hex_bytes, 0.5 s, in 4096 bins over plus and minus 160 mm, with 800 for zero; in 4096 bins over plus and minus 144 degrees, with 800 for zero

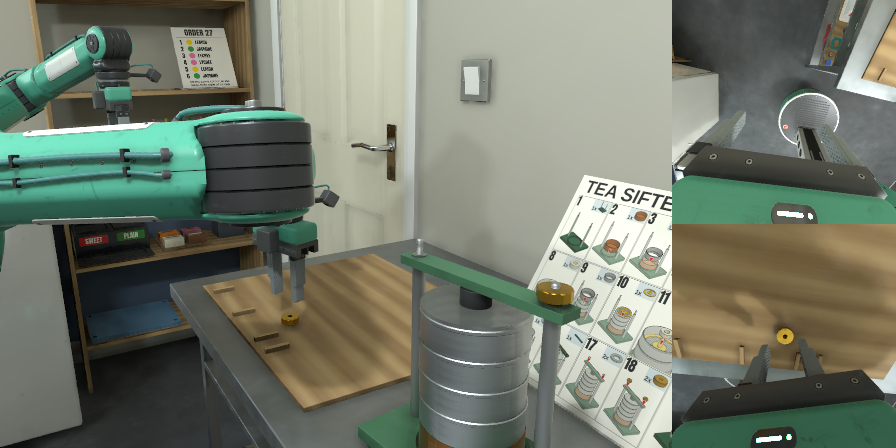R -88 350 879, 0 100 0, 71 0 -70, 42. L -475 144 1246, 0 100 0, 51 0 -86, 110. Base. Camera 419, -1 26 97, 100 2 0

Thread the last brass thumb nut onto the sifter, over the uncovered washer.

80581B9618008008009DC800800800800800800000800800800
